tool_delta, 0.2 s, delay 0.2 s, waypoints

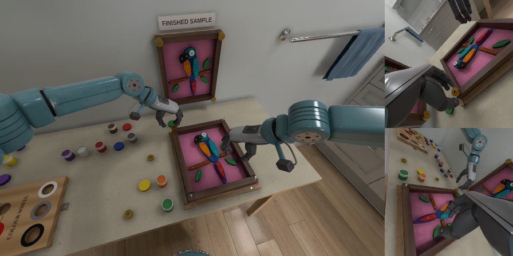R 137 425 266, 0 100 0, -81 0 58, 34, tips 15 22 125, 24 71 126, 6 71 126. L -90 458 425, -5 100 5, -96 -3 -29, 30, tips 14 -24 124, 24 -70 125, 6 -69 125. Base. Head 0 49. Camera 555, 0 75 66, 100 0 0

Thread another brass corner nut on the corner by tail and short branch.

R541587509500500500501t500500500i500500500m500500500 L539578481501503485501t500501500i500500500m500499500 B500499500 E496501
